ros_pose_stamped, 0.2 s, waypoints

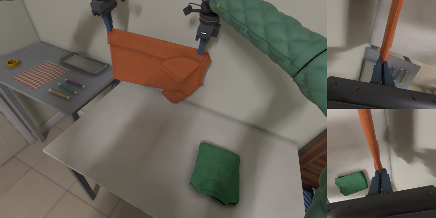R 947 -56 404, 17 1 -99, 99 1 17, 4. L 946 368 404, 17 0 -99, -99 -1 -17, 4. Base. Camera 287 -124 711, 67 20 -71, 36 -93 9
right_pose: {position: {x: 0.9475, y: -0.0559, z: 0.4045}, orientation: {x: 0.701, y: 0.708, z: 0.062, w: 0.059}}
right_gripper: {position: 0.0038}
left_pose: {position: {x: 0.9457, y: 0.3678, z: 0.4040}, orientation: {x: -0.707, y: 0.702, z: -0.060, w: 0.060}}
left_gripper: {position: 0.0037}
base: {forward: 0.0000, left: 0.0000, turn_left: 0.000}

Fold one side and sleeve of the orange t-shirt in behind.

right_pose: {position: {x: 0.9491, y: -0.0563, z: 0.4039}, orientation: {x: 0.705, y: 0.703, z: 0.064, w: 0.062}}
right_gripper: {position: 0.0033}
left_pose: {position: {x: 0.9483, y: 0.3672, z: 0.4039}, orientation: {x: -0.705, y: 0.704, z: -0.062, w: 0.062}}
left_gripper: {position: 0.0035}
base: {forward: 0.0001, left: -0.0001, turn_left: 0.000}
